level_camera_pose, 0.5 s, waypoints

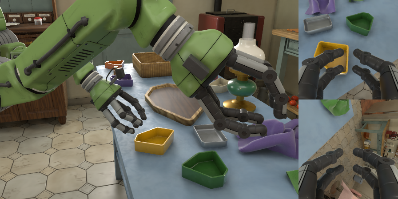R 160 166 350, 78 59 -21, 58 -80 -12, 17, tips 18 -16 147, 18 17 147, -18 17 147, -18 -16 147. L -38 350 686, 73 65 -21, -28 0 -96, 16, tips 18 16 146, 18 -16 146, -18 -16 147, -18 16 147. Base. Camera 444, 0 38 93, 100 1 0
R540541337578559479558420488017t500500500i500500500m500500500r500500500 L491588422573565479472500404016t500500500i500500500m500500500r500500500 B500500500

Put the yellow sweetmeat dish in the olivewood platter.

R540542337578559479558420488016i500500501m500500501r500500501 L502598418572566479472500404017t500501500m500501500r500500499
